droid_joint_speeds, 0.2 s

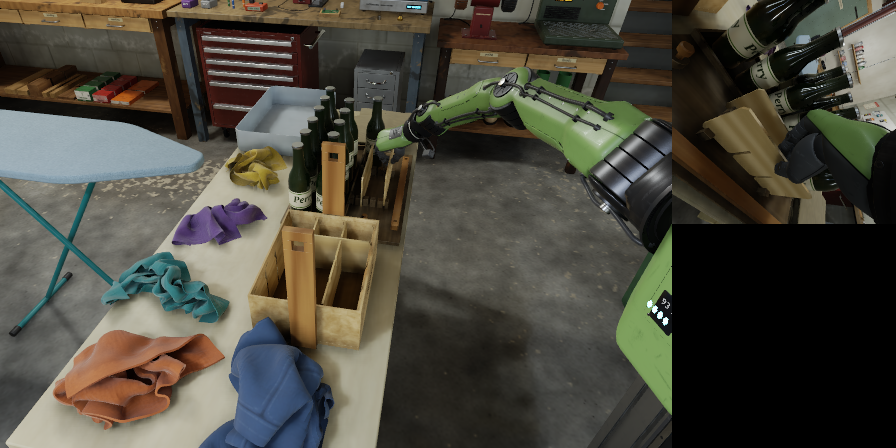R joints -54 84 40 15 82, 201 -859 118, -17 -47 -87, 94 -34 0, 0, tips 15 39 124, 24 53 126, 7 53 125, -10 40 60. Torso joints 761. Base. Camera 516 248 773, -11 -78 -61, -99 14 1

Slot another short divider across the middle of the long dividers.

[-0.04, 0.04, -0.02, 0.03, 0.05, 1.00, 0.000, 0.000, 0.000, 0.000, 0.000, 0.000, 0.000, 0.000, 0.000, 0.000, 0.005, -0.010, 0.105, 0.000, 0.000, 0.00]
